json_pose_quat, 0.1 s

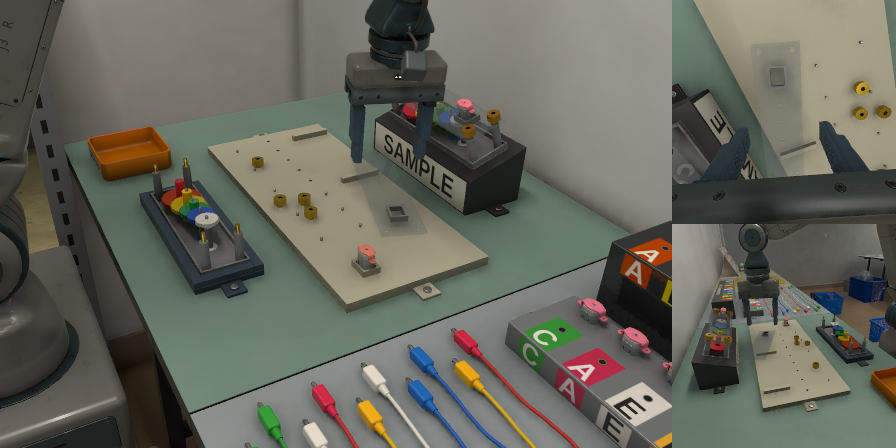R 544 -55 908, 0 5 -100, -95 30 2, 70. Camera 112 -695 1275, 41 74 -53, 88 -48 1
{"arm": {"position": [0.544, -0.055, 0.908], "rotation": [0.015, -0.592, 0.805, 0.023], "gripper": 0.070}}

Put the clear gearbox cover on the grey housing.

{"arm": {"position": [0.548, -0.056, 0.904], "rotation": [0.017, -0.585, 0.811, 0.023]}}
